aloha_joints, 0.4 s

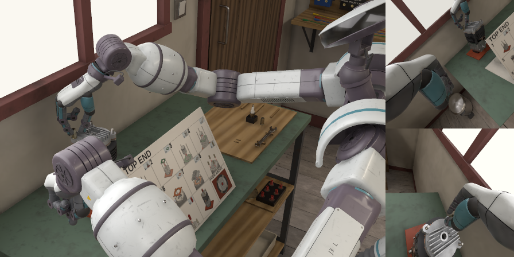R joints 98 11 -50 80 48 -83 17, 873 110 275, 3 2 -100, 82 57 4, 3, tips 21 41 153, 24 75 155, 9 54 93. L joints 68 73 -20 105 87 -77 -8, 678 474 286, 0 0 -100, -87 50 0, 0, tips 30 -55 100, 26 -61 154, 8 -55 93. Torso joints 427. Base. Camera 178 1207 1038, 25 -82 -51, -95 -31 3
[1.194, 1.276, -0.349, 1.827, 1.519, -1.347, -0.134, 0.00, 0.030, -0.055, 0.100, 0.026, -0.061, 0.154, 0.008, -0.055, 0.093, 1.715, 0.195, -0.864, 1.404, 0.845, -1.442, 0.299, 0.02, 0.021, 0.041, 0.153, 0.024, 0.075, 0.155, 0.009, 0.054, 0.093, 0.427, 0.000, 0.000, 0.000]

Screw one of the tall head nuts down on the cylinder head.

[1.197, 1.274, -0.350, 1.828, 1.517, -1.349, -0.132, 0.00, 0.030, -0.055, 0.100, 0.026, -0.060, 0.154, 0.008, -0.055, 0.093, 1.723, 0.206, -0.847, 1.351, 0.865, -1.421, 0.243, 0.02, 0.022, 0.042, 0.153, 0.024, 0.075, 0.155, 0.009, 0.054, 0.092, 0.427, 0.000, 0.000, 0.000]
